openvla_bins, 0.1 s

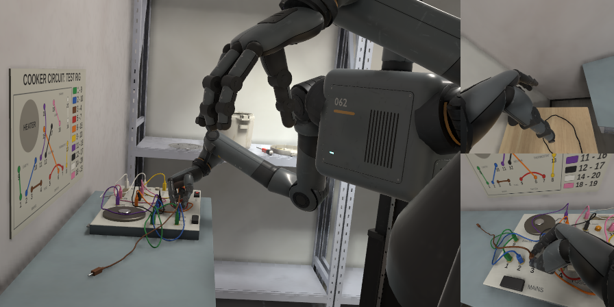R -154 152 1403, 0 85 -53, -100 2 4, 0, tips 18 35 124, 24 56 126, 6 45 63, -14 43 56. L 25 -44 563, -8 98 17, 84 -3 55, 96, tips 17 13 122, 29 -106 123, 6 -107 125, -18 -107 121. Base. Camera 468, 8 -98 -17

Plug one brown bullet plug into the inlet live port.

128 128 128 128 128 128 1 127 128 128 128 128 128 128 128 128 128 128 128 128 128 128 128 128 128 255 128 128 128 128 128 128 128 128 128 128 128 128 128 128 128
